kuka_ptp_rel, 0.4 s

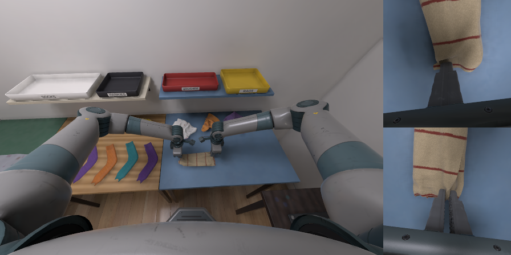R joints 73 28 -116 100 66 -61 -9, 514 -137 38, 0 0 -100, 100 1 0, 9. L joints 68 22 -112 95 64 -64 -6, 509 76 15, 0 0 -100, -100 0 0, 0. Torso joints 868. Base. Head 0 52. Camera 132 -1 806, 62 0 -79, 0 -100 0

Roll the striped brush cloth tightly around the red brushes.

R: GRIP(7.5)
L: PTP_REL {A1 -0.02, A2 0.03, A3 -0.01, A4 0.10, A5 -0.07, A6 -0.02, A7 0.10}
L: GRIP(0.4)
